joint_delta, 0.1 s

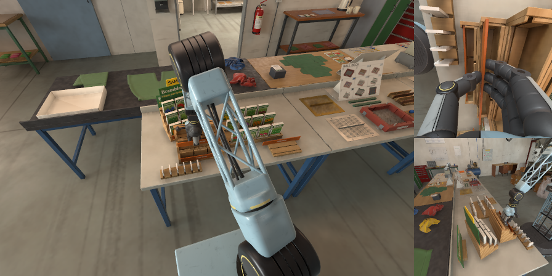R joints -13 48 -13 100 20 28 -9, 773 36 139, 10 0 -99, 99 -7 10, 0, tips 0 -13 175, 30 10 178, 0 10 178, -30 10 178. Torso joints 630. Base. Camera 17 181 981, 66 -19 -73, -28 -96 0

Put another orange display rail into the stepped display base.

R510486521546513408482501t500508497i500494498m500496499r500496499 B500500500
